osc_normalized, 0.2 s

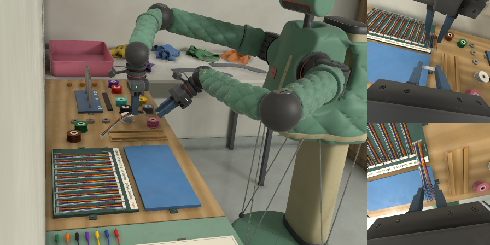R 783 132 947, -1 -1 -100, -1 -100 1, 26. L 687 130 935, 76 1 -64, 1 -100 0, 32. Base. Camera 1076 1688 1545, -28 -89 -37, -96 26 9

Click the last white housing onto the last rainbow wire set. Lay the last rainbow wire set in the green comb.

[0.005, 0.017, -0.002, 0.000, 0.000, 0.000, 1.00, 0.103, 0.040, 0.033, 0.001, 0.005, -0.012, 0.61, 0.000, 0.000, 0.000]
